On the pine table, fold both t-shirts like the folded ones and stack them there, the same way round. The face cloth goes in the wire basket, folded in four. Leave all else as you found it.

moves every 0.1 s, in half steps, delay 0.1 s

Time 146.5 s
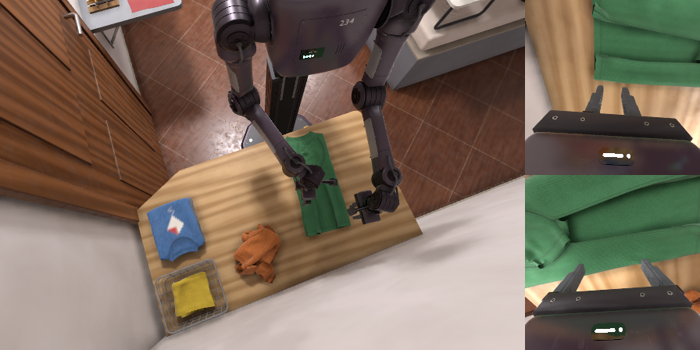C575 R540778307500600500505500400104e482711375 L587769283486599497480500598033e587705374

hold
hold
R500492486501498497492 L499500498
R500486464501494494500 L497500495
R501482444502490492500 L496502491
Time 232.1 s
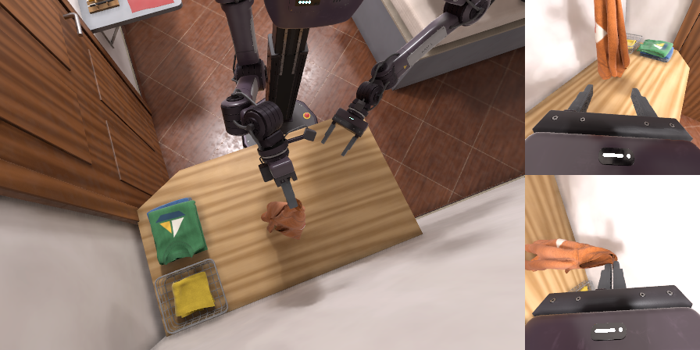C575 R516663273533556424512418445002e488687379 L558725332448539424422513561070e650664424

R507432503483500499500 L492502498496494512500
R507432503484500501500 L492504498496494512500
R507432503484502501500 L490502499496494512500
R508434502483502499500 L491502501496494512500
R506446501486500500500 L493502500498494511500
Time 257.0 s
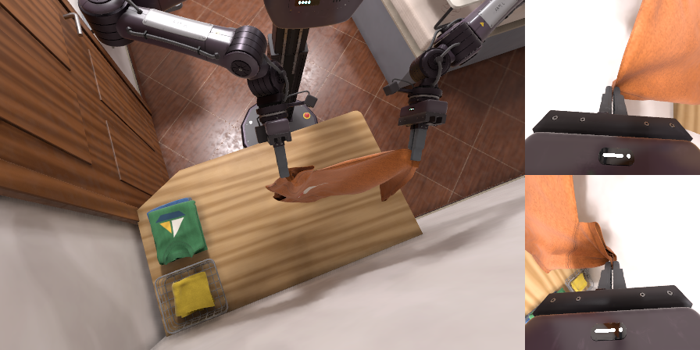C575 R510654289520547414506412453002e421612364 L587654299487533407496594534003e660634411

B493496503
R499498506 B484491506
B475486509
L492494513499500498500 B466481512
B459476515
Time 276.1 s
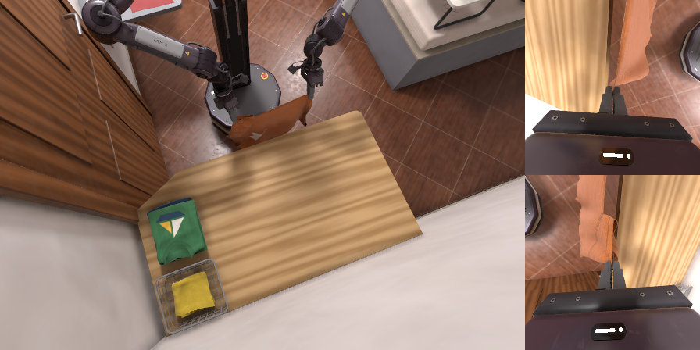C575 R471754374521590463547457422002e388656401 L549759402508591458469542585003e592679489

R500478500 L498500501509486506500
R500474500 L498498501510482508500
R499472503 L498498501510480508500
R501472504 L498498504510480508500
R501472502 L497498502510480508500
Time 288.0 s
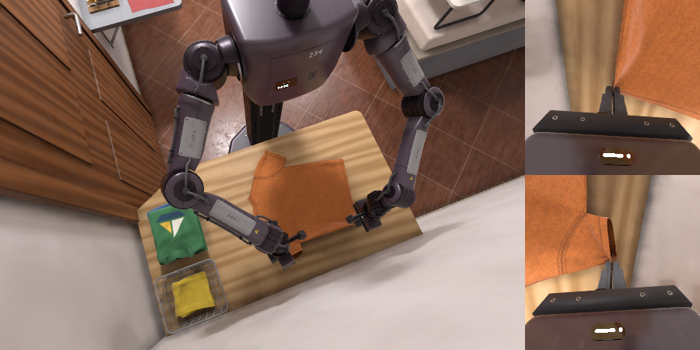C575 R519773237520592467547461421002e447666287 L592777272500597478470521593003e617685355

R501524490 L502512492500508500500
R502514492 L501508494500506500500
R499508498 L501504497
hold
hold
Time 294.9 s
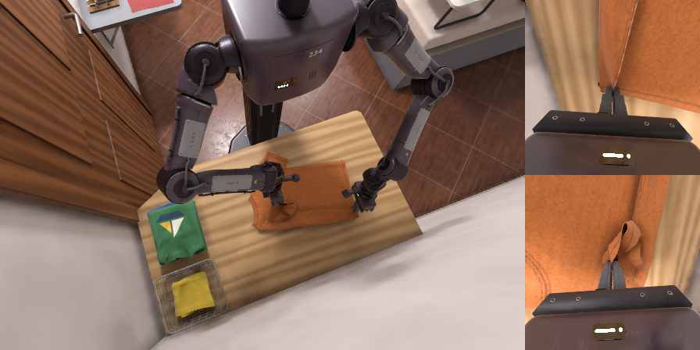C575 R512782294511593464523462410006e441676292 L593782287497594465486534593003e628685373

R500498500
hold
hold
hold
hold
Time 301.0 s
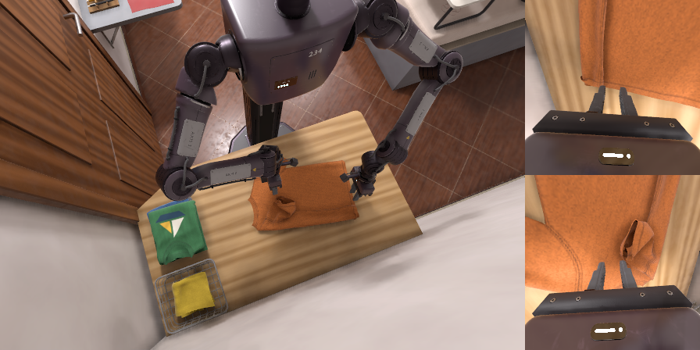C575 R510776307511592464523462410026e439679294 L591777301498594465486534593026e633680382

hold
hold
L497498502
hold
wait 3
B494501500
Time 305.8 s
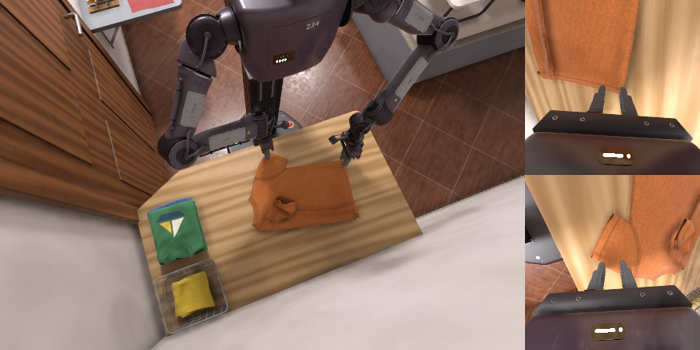C575 R503776344510593464523462410026e437683317 L584777337498594465487534593026e635678411

R501502502506502501500 L500502500506500501503
R502504503512502499500 L500504500510500501500
R503508505517504501500 L502504499516500502500
R507510503523506502500 L502506499521500503500
R504510507526506502500 L502508499521500503500
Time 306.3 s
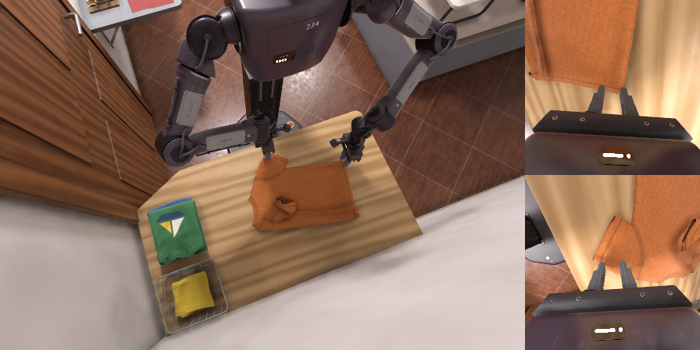C575 R504778345509596473521472406026e434685320 L584778337496597474486525596029e634679408

R505510504526506499500 L502508496521500503500
R506510506526506499500 L503508498524500503500
R508510504524506501500 L502508499524500503500
R506508506520504501500 L502506499518500502500
R503504505514504500500 L500502500513500501500
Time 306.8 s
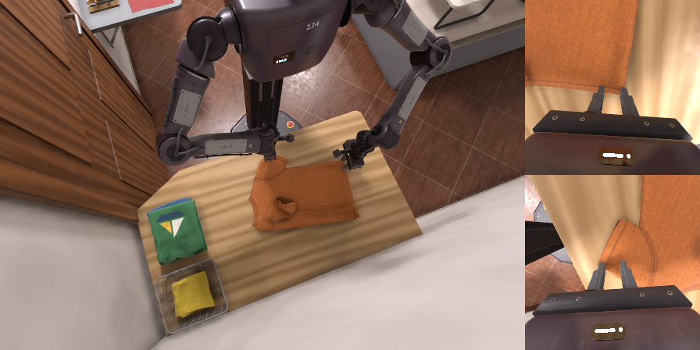C575 R506781345507600496515495401026e433687322 L585781336493600495486504599029e630683397

R502500503
hold
L499500503
L499500503
hold
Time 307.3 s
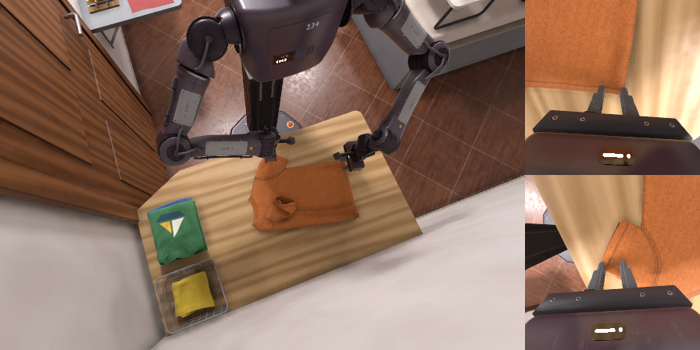C575 R507781346507600501514500401026e433687322 L585781336493600499486500599029e628684394

hold
R498508501 L499506503
R498514504 L498512504
R497516507 L498516504
R498514504 L498514504
R498514504500500500500 L499514506
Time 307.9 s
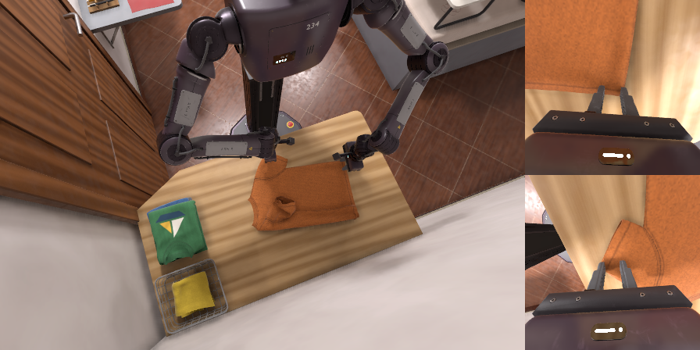C575 R506784346507600501514500401026e433688322 L585784336493600499486500599029e628685394

R496514505e509502499 L501514504
R498510504 L499508503
hold
R499504503500500500503
R499504503500500500503
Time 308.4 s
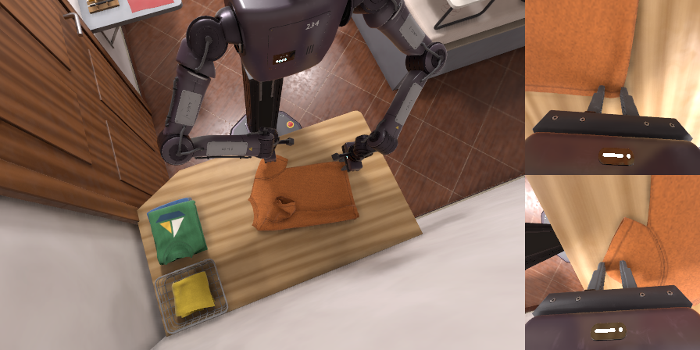C575 R506786347507600501514500401026e434688322 L585786336493600499486500599029e627686394

hold
hold
R498504504500500500497
hold
R498504501
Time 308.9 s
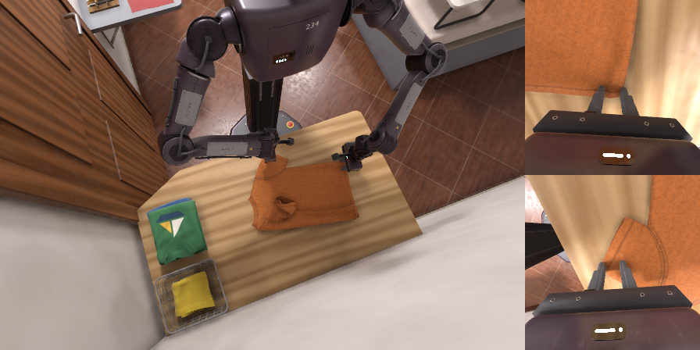C575 R506786347507600501514500401026e434688322 L585786336493600499486500599029e627686394

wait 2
R499504496500500500492 L501504497502500499492
R501504490 L500504493
R501504490500500500493 L500504493
hold
L501504502500500500492
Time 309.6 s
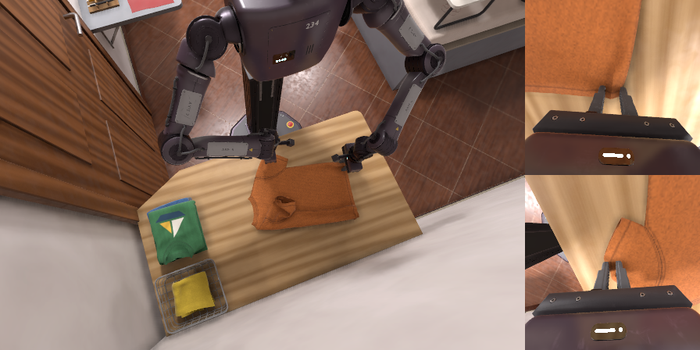C575 R506786346507600502514501401011e435688322 L585786335493600499486500599021e627686393

hold
hold
L499504503
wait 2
R500504493497500499496 L501504497500500500495
R501504487 L500504493
R499504488500500500496 L501504494500498500495
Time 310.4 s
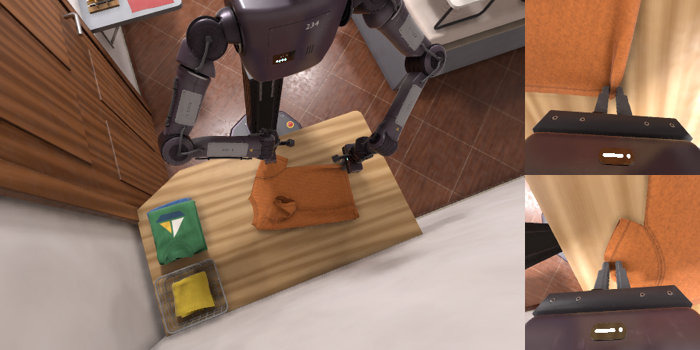C575 R507786346507600501515500401011e435688322 L585786335493600499486500599013e627686393

R498504494500500500497 L501504497500498500497
L500504500502500499497
hold
hold
hold
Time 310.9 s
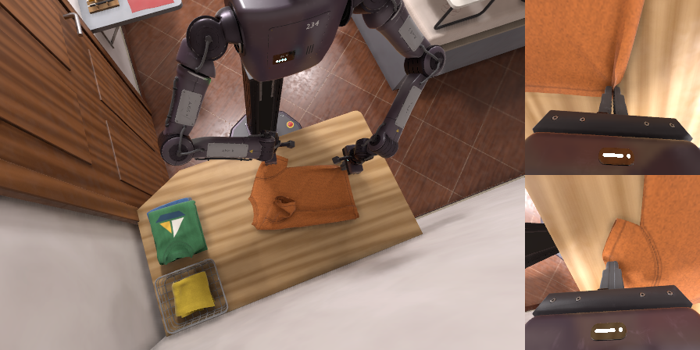C575 R507786344507600501515500401000e435687322 L585786334493600499486500599004e626686392

R497502502500502500530
R497498507
R498492511
R499484513
R501478509
R505476504
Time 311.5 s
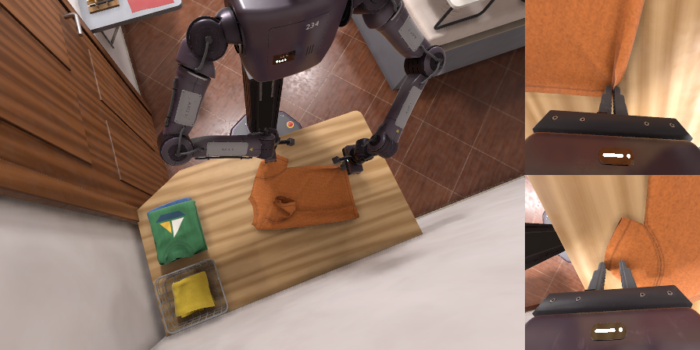C575 R506783346507600501514500401030e434688322 L585786333493600499486500599004e626686392

R504484502
hold
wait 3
R498504494500500500504
R497510485
R500514486
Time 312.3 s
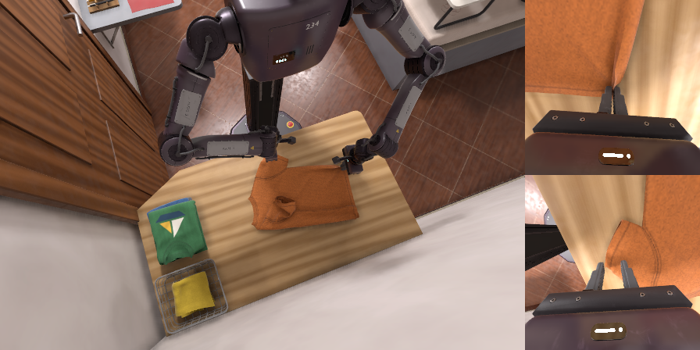C575 R507781346507600501514500401030e434687321 L585786333493600499486500599004e626686392

R500514493
R499518498
R499520498
R500512500
hold
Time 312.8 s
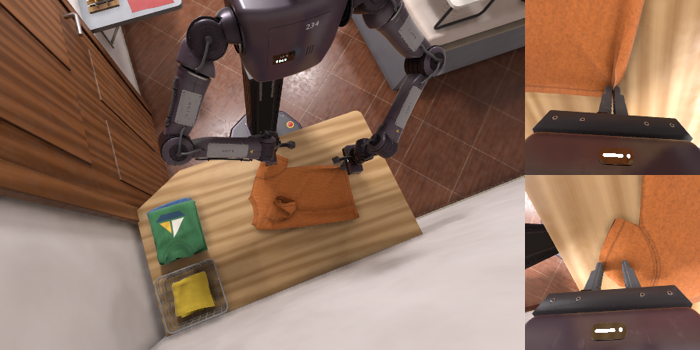C575 R507786344507600501514500401034e435688322 L585786333493600499486500599004e626686392

hold
R501504497499500498492
R501504494
hold
R499504496498500501500
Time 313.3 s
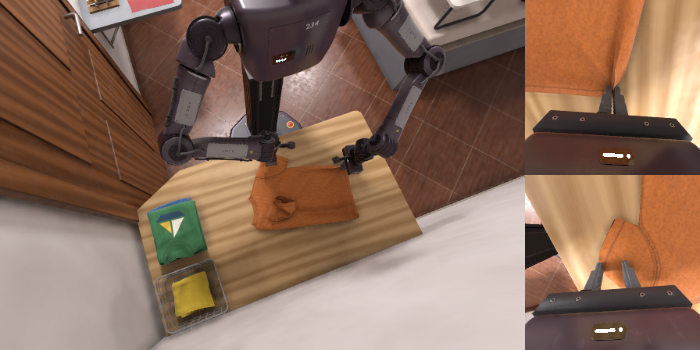C575 R507786343507600502514501401028e434688322 L585786333493600499486500599004e626686392

R499504498498500501495
R499504498
hold
hold
R499504496500500500492
R500504493
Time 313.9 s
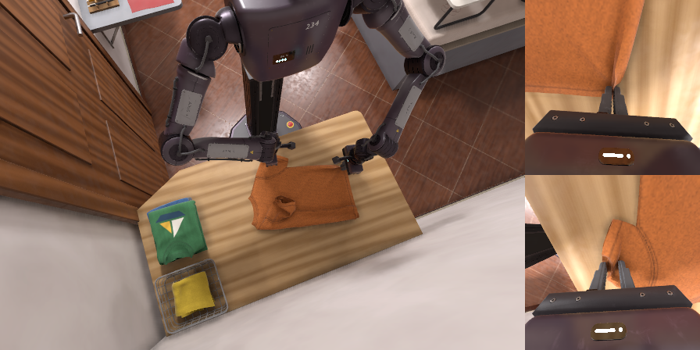C575 R507786343507600501514500401015e435688322 L585786333493600499486500599004e626686392

R498504494499500498496
hold
hold
R499504496498500501496
R498504494
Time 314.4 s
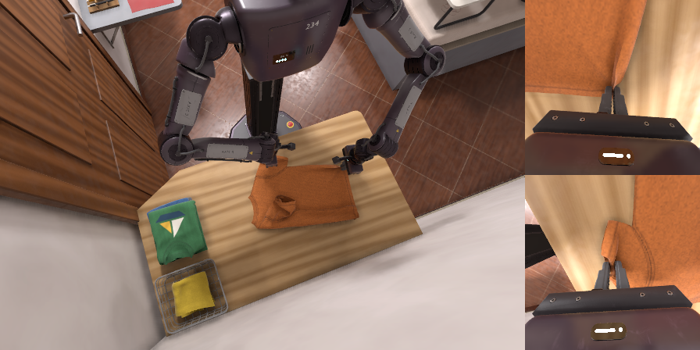C575 R507786342507600502514500401005e434687322 L585786333493600499486500599004e626686392

R499504496498500501497
hold
hold
R498494497501500497500 L501500502499500503500
R499482496501500494500 L501494502501500504500
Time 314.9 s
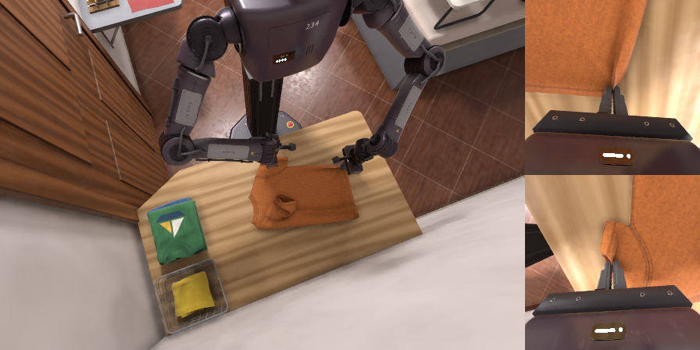C575 R508786342507600501514500401003e435688321 L585786333493600499486500599004e626686392

R501470494503500493500e481478493 L500490500502500506500
R500462493504500492500e478472493 L499484498501500509500
R499460488503500491500e473472496 L501482497502500511500
R502462484505500489500 L502482496502500511500
R502464477506500491500 L501486494501498509500
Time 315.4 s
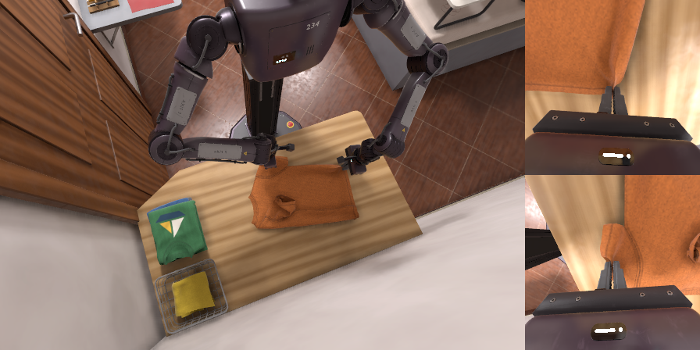C575 R508777339514599504514502401003e429682321 L586782333485599501486497599004e628684393

R501466473504500492500 L502488492501498509500
R503470472503500493500 L502488492503500508500
R504472471503500493500 L502488492503500508500
R504476466504500495500 L501490490502500506500
R503478465504500495500 L502490489502500506500
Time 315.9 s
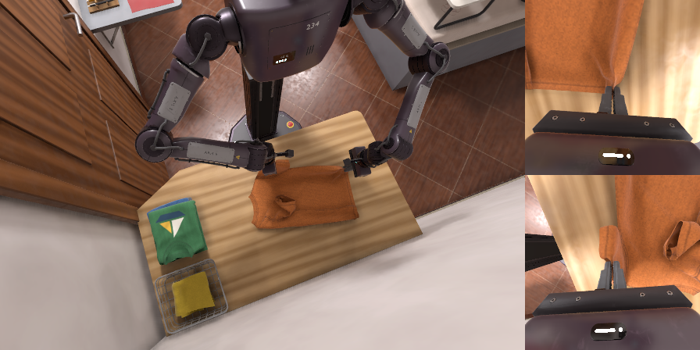C575 R509768330521597508514505401003e424676320 L587779330477597502485494599004e628683392

R504480463504500495500 L502490489502500506500
R504482463504500495500 L501492490502500506500
R505486461504500495500 L499494488503500505500
R505492461504500495500 L501494487502500503500
R507496460 L503494486502500503500
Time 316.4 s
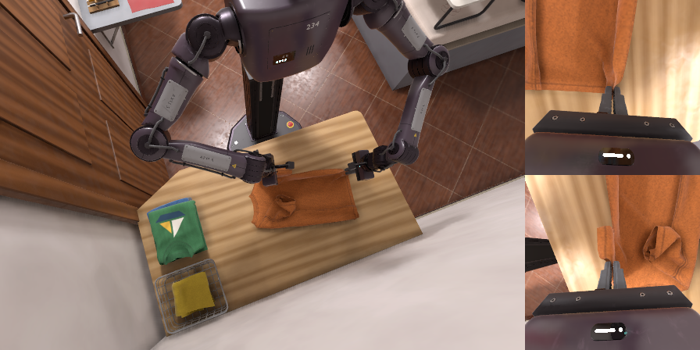C575 R510764319526596512514509401003e423672319 L587777326472596505486491599004e627683389

R507498460503500498500 L501496487502500503500
R505500461 L501498487502500503500
R504500459502500499500 L502500489503500501500
R505506461503500501500 L501500490503500501500
R506512462e529500483 L501502490503500501500
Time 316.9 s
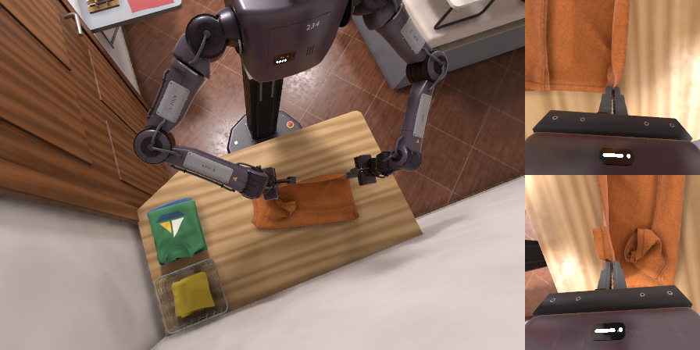C575 R512764307527595515514511402003e426672317 L588777322470595507486489598004e625683385

R504518463503500501500 L502504489504500499500
R504522466504500502500 L502506489503500498500
R504526471502500503500 L502506492503500498500
R502530474501500504500 L501508494505500497500
R502534482502500506500 L499510496504500495500
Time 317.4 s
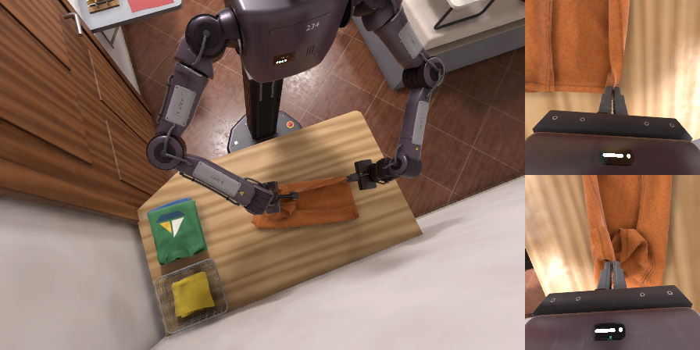C575 R514770298525595518514515402003e433673314 L588779319471595510486485598004e621683379

R501536487502500506500 L501512497504502492500
R500530493502498506500 L500510500
R499522498 L500506500502500496500
R501510502501500502500
R499502503
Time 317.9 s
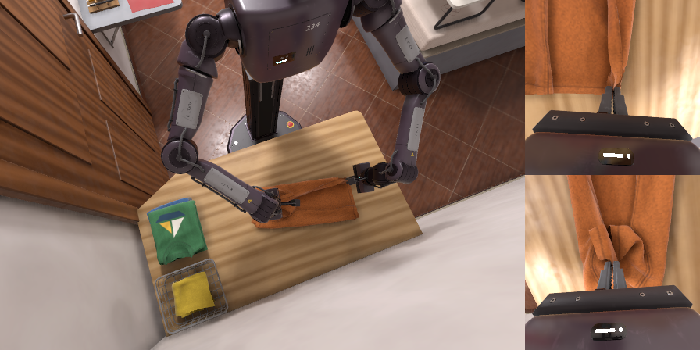C575 R514779295520596520514517403003e441677312 L588782318475596513486483597004e618684375

hold
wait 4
L499500503
hold
hold
L499498503
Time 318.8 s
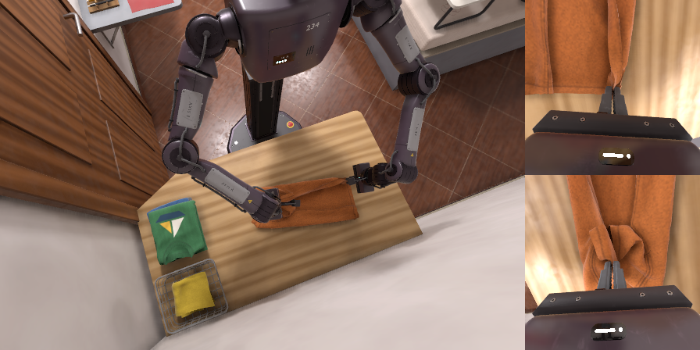C575 R514779295520596520514517403003e442677312 L588782318475596513486483597004e617684374

hold
R498500501 L501498502
R501500497 L501500497
R501500494 L501500494
R501500494 L503500493
R501500497 L501500494
hold
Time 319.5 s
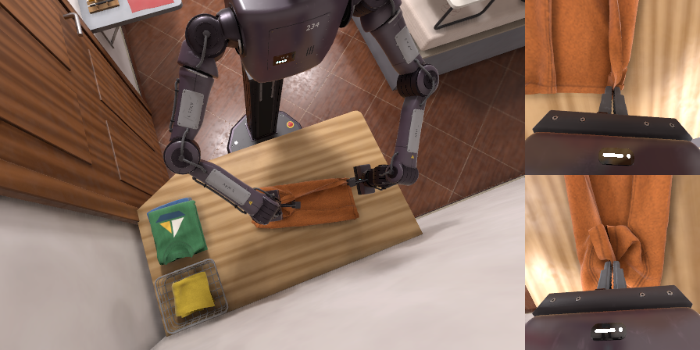C575 R514779293520596520514518403003e443677312 L589782316475596513486483597004e616684373

hold
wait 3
R498498501500500500522 L499498503500500500523
hold
hold
hold
